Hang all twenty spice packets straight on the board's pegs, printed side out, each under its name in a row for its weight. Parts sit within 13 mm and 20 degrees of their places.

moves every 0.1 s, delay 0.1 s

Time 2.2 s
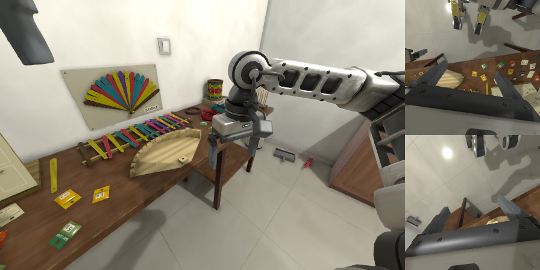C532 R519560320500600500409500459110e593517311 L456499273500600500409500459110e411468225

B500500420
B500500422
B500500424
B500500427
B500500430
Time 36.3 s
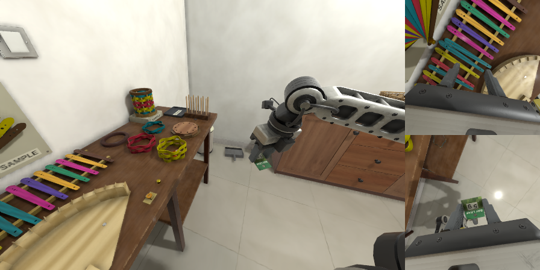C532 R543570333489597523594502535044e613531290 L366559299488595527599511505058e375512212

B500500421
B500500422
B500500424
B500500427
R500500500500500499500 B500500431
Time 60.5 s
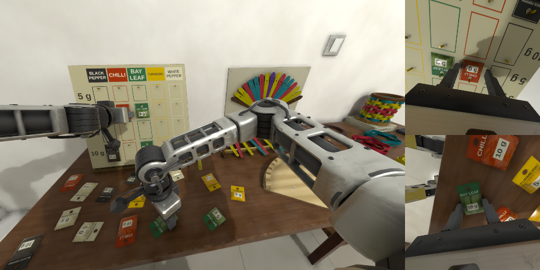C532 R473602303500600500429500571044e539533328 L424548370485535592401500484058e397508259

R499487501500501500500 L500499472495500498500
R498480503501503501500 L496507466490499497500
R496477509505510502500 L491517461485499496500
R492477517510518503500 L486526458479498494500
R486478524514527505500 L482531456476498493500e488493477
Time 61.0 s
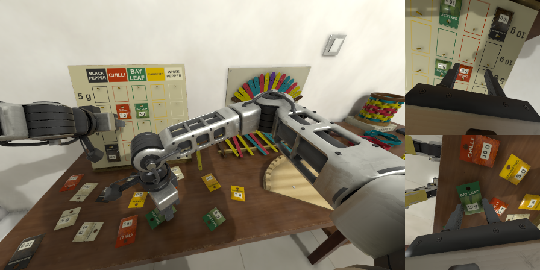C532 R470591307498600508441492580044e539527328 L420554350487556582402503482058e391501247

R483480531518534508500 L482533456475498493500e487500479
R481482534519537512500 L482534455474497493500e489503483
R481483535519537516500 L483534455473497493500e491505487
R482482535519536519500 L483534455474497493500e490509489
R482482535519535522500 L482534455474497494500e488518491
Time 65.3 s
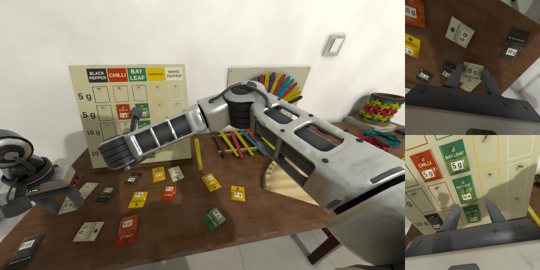C532 R450566356486545588599502514057e525522324 L409587310498599513405502469045e381513239

R546513479481503501500 L539475536518503503500
R548516479480503501500e545499508 L540475538519502504500
R550517479479504501500 L540474538519502504500
R550515479479505501500 L540475537519503504500
R550516480479505500500 L540475538519503504500
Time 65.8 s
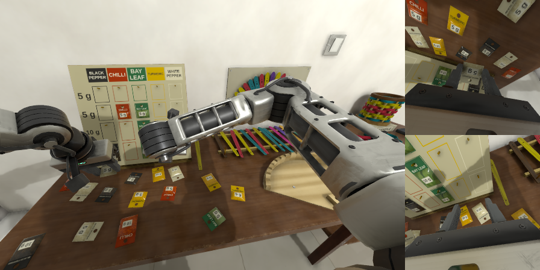C532 R476573344489574567599509506057e550522328 L431573330492588547403505475045e391505251

R550517480479505500500 L540475538518502504500
R550516479479505500500 L540474538519502504500e530490525
R550516479479505499500 L539475537519502505500
R550516479479505499500 L539475537519502505500
R549516479479505499500e547506479 L539475538518502505500
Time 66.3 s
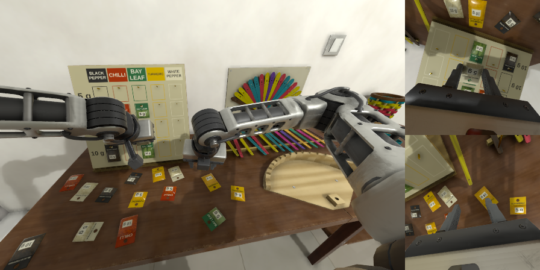C532 R504582333494594534599508493057e578527322 L453559351488565575402504481045e408501265

R548515479480505498500 L539475537518502505500
R546515480481505497500 L538475537519502505500
R540516483484505497500 L534479534517501504500
R530515487488504498500 L526485530513500504500
R519512492492502499500 L515491523508500503500
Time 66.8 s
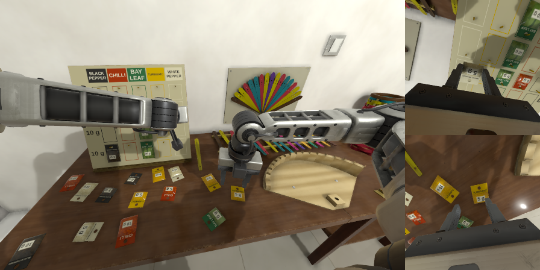C532 R526591323499600503599501483057e598531310 L473547370485538591401501484045e428505276

R509508496 L506497514504500501500
R502504499 L500500507
hold
hold
hold
hold
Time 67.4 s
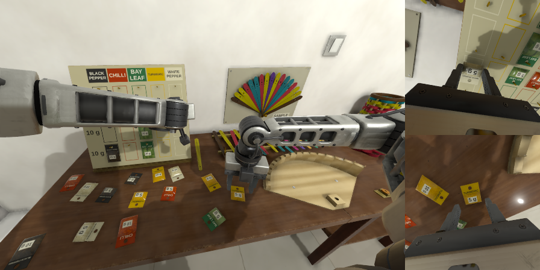C532 R529593322500600500598500483057e599532308 L474547374485535593401501484045e431506277

R500509501 L499502505
R500517501500501500500 L499504509
R500518501 L499506511
R500515500 L498505512
R500511500 L498504510
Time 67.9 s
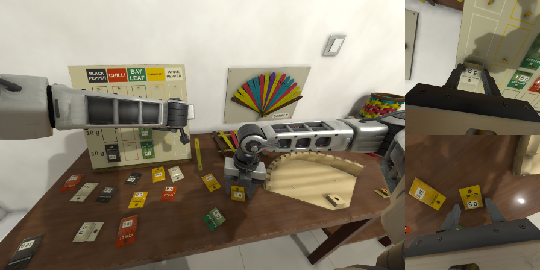C532 R529600322500600500598500482057e599534309 L474549379485535593401500484045e433509279

R500507500 L499504507
R500503500
hold
hold
hold
R500500500500500500484 L500500500500500500513
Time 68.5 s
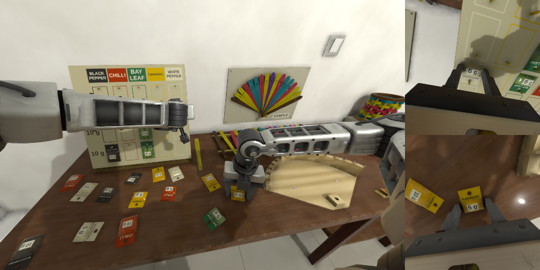C532 R529602322500600500598500482057e599535309 L473550381485535593401501484045e434511279

hold
hold
hold
hold
L500499497
L501497492
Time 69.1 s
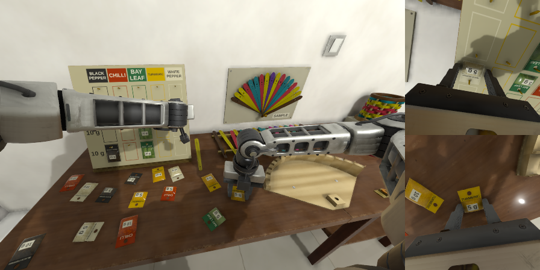C532 R529602322500600500598500482045e599535309 L473550380485535593401500484058e434510279

L502495484499500500500
R500499500 L502495476498500500500
R500496500 L498500469496500499500
R500491500 L493508464493499498500
R497483502501499500500 L488517460489499497500
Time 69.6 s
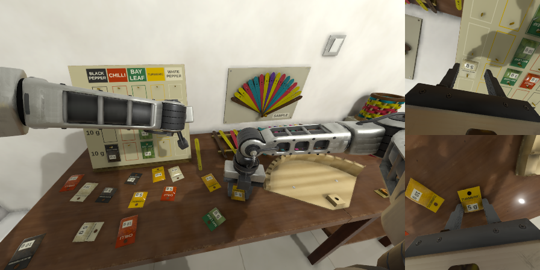C532 R529600322500600500598500482045e599534309 L473549366485541590401501484058e426504275

R493476505503499500500 L484525456485499497500
R484473510507498501500 L481528454484498497500
R475472516512496501500e482487515 L481529454484498497500e476495485
R466471523517495502500 L481529454483498496500e477496485
R459471528520495502500 L481529454483498496500
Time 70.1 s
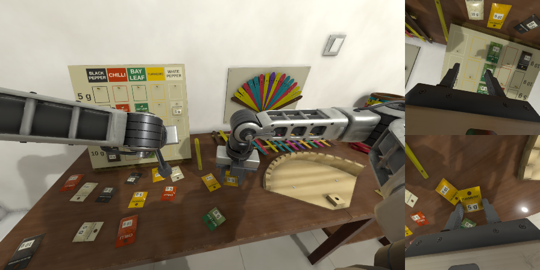C532 R518585329497598518599505488045e591528315 L463563341487565575402502481058e412500267

R456471529522495502500 L481530454483498497500
R456472529522494502500 L481530453483498497500
R457471529522494501500 L481529453484497497500
R457471529522495501500 L481529454484497497500
R457471529522495500500e459485509 L481529456484498497500
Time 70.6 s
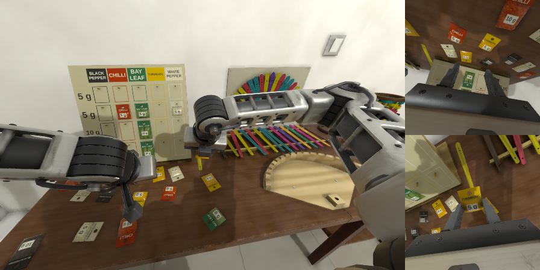C532 R494569345491583556600509501045e570522325 L453580315488585551403501476058e399503259

R457472529522495500500e461487507 L483528459485498497500
R457472529522495500500e461489504 L487524467488498498500
R457472529522496499500e460490502 L491520476491499499500
R458472529522496499500e462492500 L495514487
R460474528521497499500e463493498 L498508495
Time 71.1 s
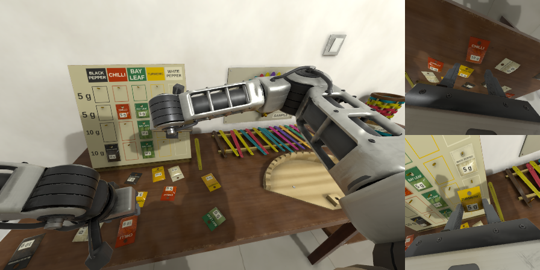C532 R470553361487553584599505513045e548516327 L446592299491594533404500474058e392508254

R467480526518498499500
R475486522513498499500 L500501501
R486494516507499499500 L500500501
R494499510503499500500
hold
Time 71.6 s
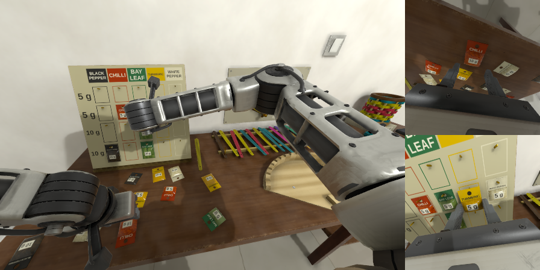C532 R458547372485535593599500516045e537515326 L446593299490594533404500474058e392509254

hold
hold
R500501500
hold
R500501500
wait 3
R499501504 L500508500499500499500
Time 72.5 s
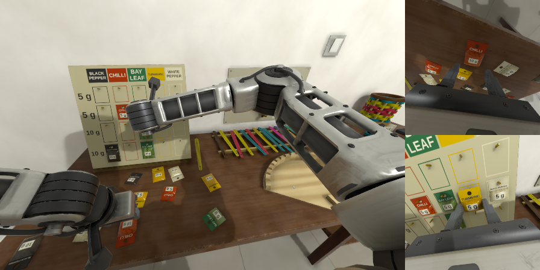C532 R458547372485535593599500516045e537516326 L446592299490594533404500474058e392509254

R499502508 L501516499499499499500
R499504511500500499500 L501519499
R498505512 L500516500
R498504510 L500511500
R499503507 L500507500
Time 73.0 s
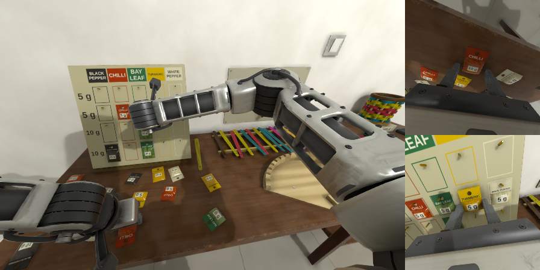C532 R457549377485535593599499516045e536517326 L446600299491594533404500473058e393514257

hold
R500501501 L500501500
hold
R500500500
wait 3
R500499500
hold
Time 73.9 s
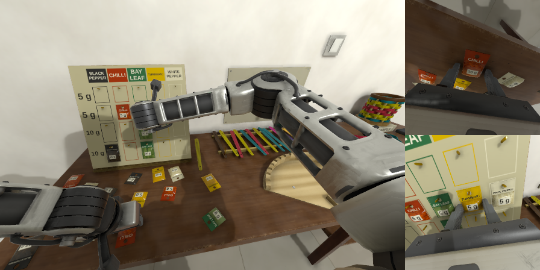C532 R457550378485535593599499516045e536518326 L446602299491594533404500473058e393515257

hold
hold
R500500500500501500513 L500500500500500500484
hold
R500500500500500500500
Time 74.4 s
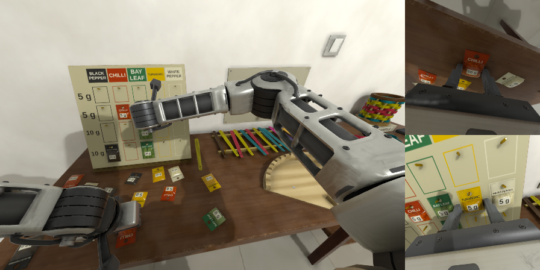C532 R457549378486535593599499515058e535518326 L446602299491594533404500473045e393515257

hold
R500500499 L500498500
R500499496 L500493500
R501497492 L499486501500499499500
R503495488 L499481503501496498500e500486493
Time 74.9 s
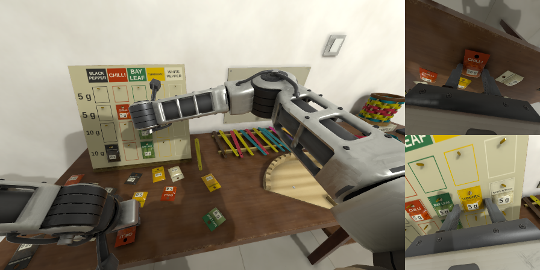C532 R457549376486535593599499515058e536517326 L446598299491594532404501472045e392513256

R505496483499500500500 L497480508504488496500
R508499480496500499500e506492499 L495483514506477492500
R512504479493499497500 L492489520509468488500
R517511480489498495500 L491493524511462485500
R523519481484498494500 L490495526512460482500
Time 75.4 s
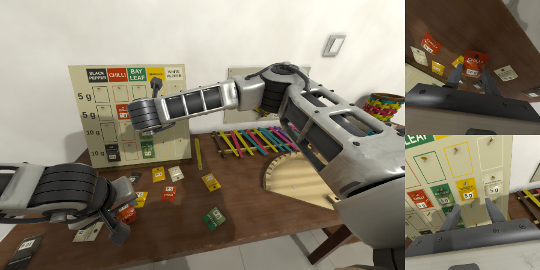C532 R463550366486545588598497517058e541514326 L443590308491591541429523433045e390512253

R527525481481498492500 L489496527513459480500
R529528481479497492500 L489496527513459479500
R530529482478496492500 L490495527513460478500e497515500
R530529482478496492500 L491495527513461477500
R530529482478496493500 L490495526513462476500
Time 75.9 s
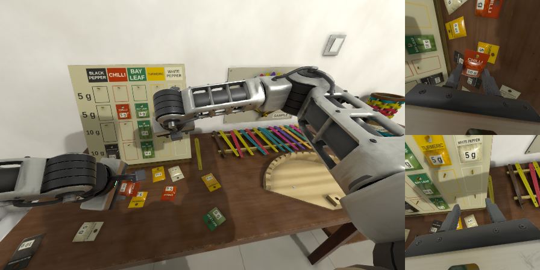C532 R479565355490577563596491526058e556518327 L437588323490583554509555417045e387522252

R530529482478495493500e526508498 L489495526513463474500
R530529481478495494500e524508497 L490496526514464473500
R530529481478495494500 L490496527514464472500
R530528482478495494500 L490495527513465471500
R528527483479495495500 L490495526513467470500
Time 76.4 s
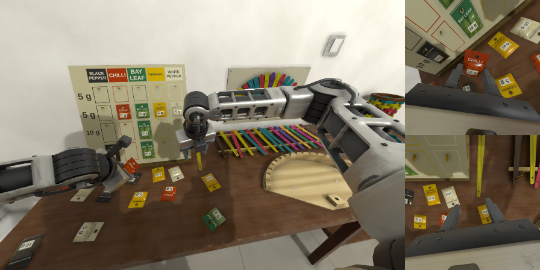C532 R495581345496597525592494539058e569524325 L431585338489574566582545464045e386534252

R525526485482495496500 L490496526514468469500
R520523488486496497500 L490497525512472472500e504518503
R514519491490498498500 L492498523510478477500
R508513495494499499500 L495499519507485484500
R503508498 L496501512503492492500
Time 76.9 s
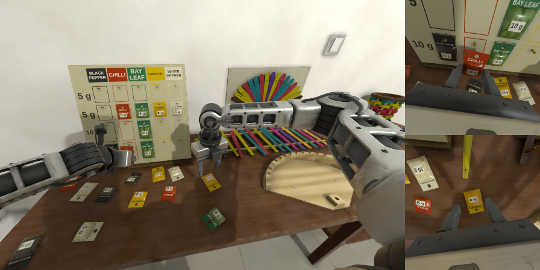C532 R505592339500600501589500545058e575530324 L427584351488565575599503513045e388544253

R501504500499500500500 L499501506501497497500
L500501502
hold
hold
R500507500 L500501504501501501500
R500514500 L499502508
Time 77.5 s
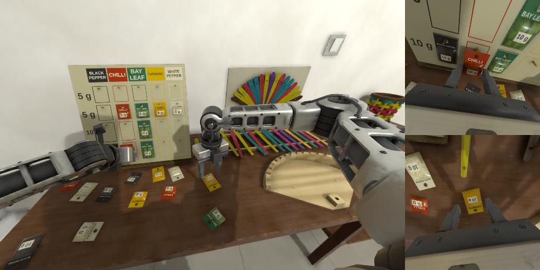C532 R505593339500600500589500545058e575531324 L426584352488565575599500516045e389545255

R500517501500500499500 L498504511
R500515501 L498505512
R500511500 L499504510
R500507500 L499503507
L500502503501500500500
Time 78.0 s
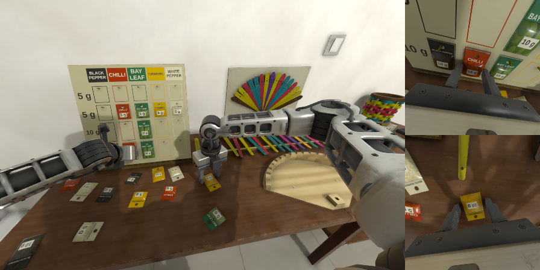C532 R505601339501600500589500545058e574533324 L426586358488564576599500515045e391546257

hold
hold
hold
R500500500500500500484 L500500500500500500513
hold
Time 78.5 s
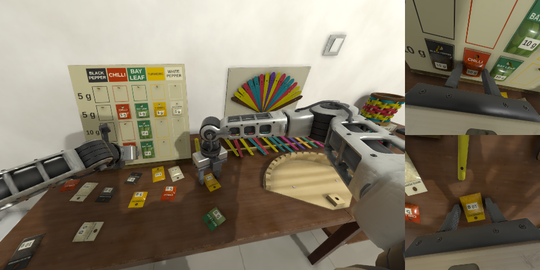C532 R505602339501600500589500545058e574534324 L426587358488564576599500515047e391546257

hold
hold
R500498500
R500493500 L500499498
R499486500501498500500 L500498496
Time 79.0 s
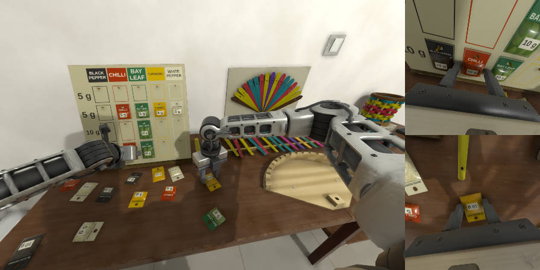C532 R505600339501600500589500545044e574533324 L426587358488564576599500515058e391546257

R497479501502495500500e500488500 L501497494
R493477503505488500500e496486501 L502497491
R487478506510477500500 L502497489499500500500
R482481509514468499500 L500496487498500500500
R478483511517462497500 L500495485496500500500
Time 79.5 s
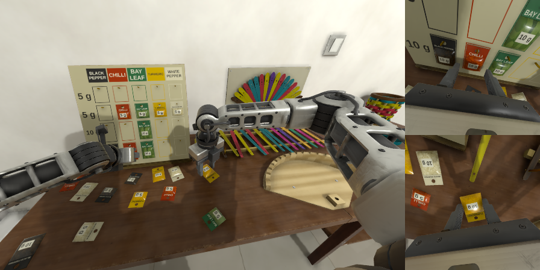C532 R500589342498599515569490572044e572527325 L426585353488564575599501515058e389545254

R476485512519459493500 L499498482493501500500
R475485513520458490500e480487504 L498500482490502500500
R475484512520459488500e480486503 L496502481486503500500
R476485512521461485500e479485502 L493503481482503500500
R476485512521463482500e475484501 L492505481479504500500
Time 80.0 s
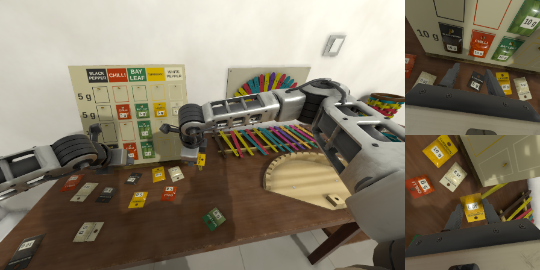C532 R486580349493588548495452588044e561520327 L424585343490580560599504511058e386540252

R475485512522464480500 L491506480478505499500
R476484513522466477500 L491506479477505499500
R476485512522468475500 L491507480477505498500
R476485512523470473500 L492507482478505498500
R475485512523472470500 L493508483481505498500
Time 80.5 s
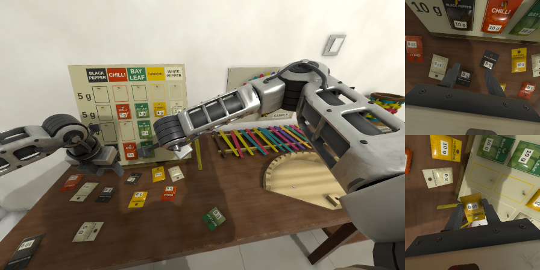C532 R473572355488565575426444537044e546512326 L419588332497598522600503499058e388536255

R476485512523475468500 L494507486484504498500
R476485512524477467500e464482488 L495507489487503498500
R479487513521481470500 L496507492491502499500
R482490513517487476500 L498506495495501500500
R488495511511492484500 L499505498
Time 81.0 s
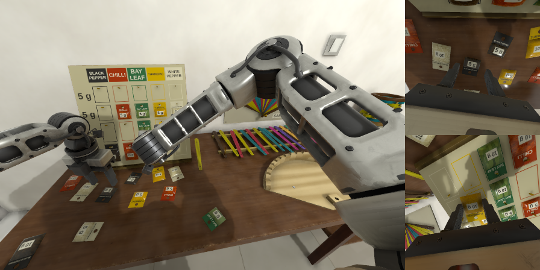C532 R460565363485538591401492488044e528504320 L417592326500600500600500493058e391536259

R494499508505496492500 L499503499499500500500
R498501505502499497500 L499502500
hold
R500500500 L500500500
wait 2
R500501505 L500507500
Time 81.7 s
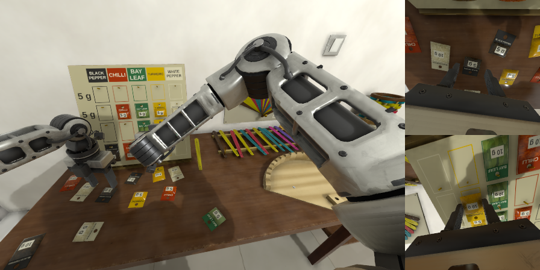C532 R459564365485534593401500484044e526504319 L417593326500600500600500493058e391537259

R499503509 L500515500501500500500
R499505512 L500517500
R498505512 L500515500
R499504510 L500511500
R499504507 L500507500
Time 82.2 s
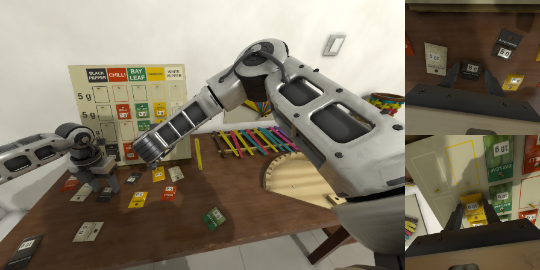C532 R458566370485534593401500484044e526507320 L417600326500600500600500493058e391540258

L500504500
hold
hold
hold
R500500500500500500514 L500499500500500500484
